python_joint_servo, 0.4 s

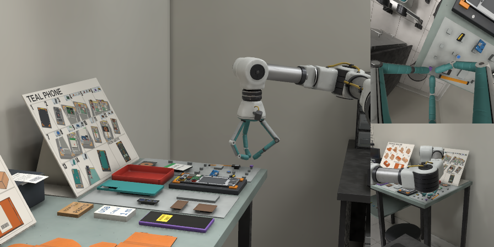R joints 105 76 -83 111 -87 98 -140, 482 -340 13, 0 0 -100, 100 -7 0, 16, tips 0 -14 167, 13 7 167, -12 7 167. Torso joints 186. Base. Camera 153 1343 476, 30 -94 -19, -95 -30 0
arm.servo_j([1.827, 1.324, -1.454, 1.937, -1.514, 1.704, -2.450])
arm.gripper.move(0.016)
arm.move_thumb(0.000, -0.014, 0.167)
arm.move_index(0.013, 0.007, 0.167)
arm.move_middle(-0.012, 0.007, 0.167)
torso.move(0.186)
base.move(0.000, 0.000, 0.000)

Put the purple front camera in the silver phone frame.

arm.servo_j([1.817, 1.338, -1.454, 1.942, -1.519, 1.697, -2.527])
arm.move_middle(-0.013, 0.007, 0.167)
